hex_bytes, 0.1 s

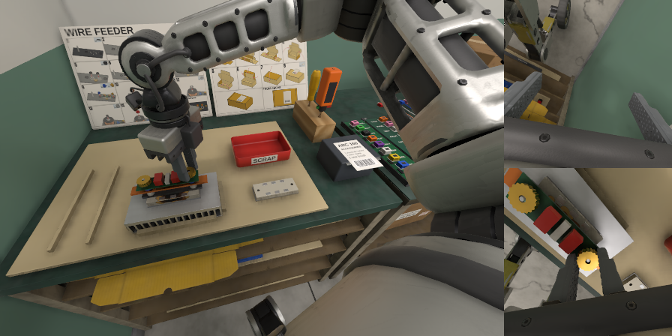R -136 283 280, 0 100 0, 29 0 96, 25. L -313 162 -289, 0 100 0, -86 0 -51, 110. Base. Head -30 45. Camera 408, 0 70 71, 100 0 0

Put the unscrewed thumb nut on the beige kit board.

8008037F58007FD63DFF2800800800800800800000800800800800800
